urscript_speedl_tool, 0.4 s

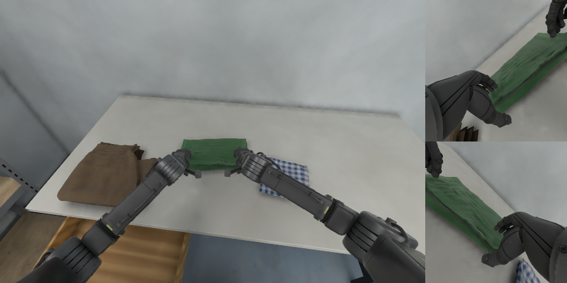R 97 599 459, -5 98 21, -6 -22 97, 57, tips 13 7 105, 17 75 106, 3 77 105, -10 77 102, -23 78 90. L -97 598 452, 5 98 21, -4 21 -98, 61, tips 13 -3 105, 18 -76 105, 4 -77 105, -10 -77 102, -23 -77 91. Base. Head 0 46. Camera 1452, 0 72 70, 100 0 0

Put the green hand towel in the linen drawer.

speedl(in_tool([0.000, 0.021, 0.067, 0.05, -0.07, -0.03]), a=5) # right
rq_move(80) # right
set_thumb([0.000, 0.006, 0.000]) # right
set_index([0.000, -0.004, 0.000]) # right
set_middle([0.000, -0.003, 0.000]) # right
set_ring([0.000, -0.005, 0.000]) # right
set_little([0.000, -0.007, 0.003]) # right
speedl(in_tool([-0.002, -0.026, 0.067, -0.03, -0.06, 0.01]), a=5) # left
rq_move(85) # left
set_thumb([0.000, 0.004, -0.003]) # left
set_index([0.000, 0.004, 0.000]) # left
set_middle([0.000, 0.007, 0.000]) # left
set_ring([0.000, 0.003, 0.000]) # left
set_little([0.001, 0.003, -0.001]) # left
set_base([0.000, 0.000, 0.000])
set_head([0.00, 0.00])
